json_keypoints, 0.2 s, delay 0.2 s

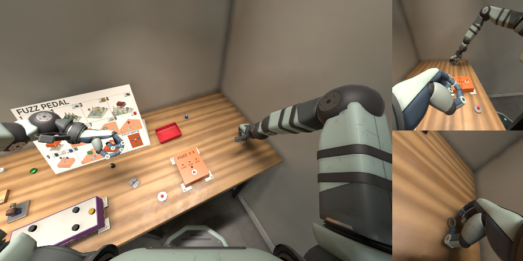R 583 -232 12, -1 -1 -100, 100 7 -1, 16, tips 14 19 90, 14 60 91, 5 36 62, -8 34 55. L 357 242 231, -56 -51 -66, -66 75 -1, 0, tips 14 -33 90, 16 -42 91, 5 -36 57, -8 -35 51. Base. Head 0 52. Camera 131 1 645, 62 0 -79, 0 -100 0
{"right": {"points": [584.2, -231.3, 132.3, 565.0, -233.4, 12.4, 601.3, -230.8, 12.1], "thumb": [13.6, 18.8, 90.1], "index": [14.2, 59.6, 91.3], "middle": [4.8, 36.0, 62.4], "ring": [-8.2, 33.8, 54.7]}, "left": {"points": [423.7, 302.7, 310.4, 350.3, 249.4, 231.2, 363.5, 234.5, 231.5], "thumb": [14.3, -33.2, 89.9], "index": [16.1, -42.5, 91.3], "middle": [5.5, -36.4, 56.8], "ring": [-8.3, -34.8, 50.6]}, "base": [0.0, 0.0, 0.000], "head": [0.000, 0.900]}

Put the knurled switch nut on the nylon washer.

{"right": {"points": [583.3, -231.7, 121.0, 563.8, -233.9, 1.1, 601.4, -231.2, 0.9], "thumb": [13.5, 18.0, 90.2], "index": [14.1, 60.2, 91.4], "middle": [4.8, 36.1, 62.8], "ring": [-8.2, 33.9, 55.6]}, "left": {"points": [423.0, 302.6, 310.7, 349.7, 249.2, 231.5, 362.9, 234.3, 231.8], "thumb": [14.3, -34.4, 89.2], "index": [16.5, -41.3, 90.5], "middle": [5.5, -36.4, 57.1], "ring": [-8.3, -34.3, 50.9]}, "base": [-0.2, -0.1, 0.000], "head": [-0.002, 0.899]}
